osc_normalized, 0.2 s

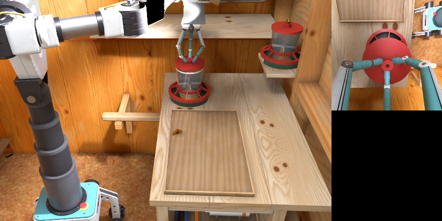R 632 168 191, -2 0 -100, -79 61 1, 24, tips 0 -17 199, 17 10 199, -16 10 199. Base. Camera 449 -1154 840, 4 82 -57, 100 -7 -2

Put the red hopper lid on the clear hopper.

[0.000, -0.003, -0.062, 0.000, 0.000, 0.000, 0.90, 0.000, 0.000, 0.000, 0.000, 0.000, 0.000, 0.000, 0.000, 0.000, 0.000, 0.000, 0.000]
